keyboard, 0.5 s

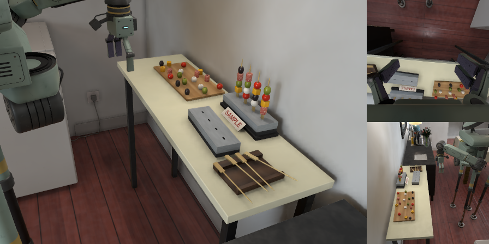R -173 379 943, 0 100 0, -49 0 87, 120. Base. Camera 598, 2 53 85, 100 -4 0

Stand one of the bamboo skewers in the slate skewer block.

B 7 -97 -0.5
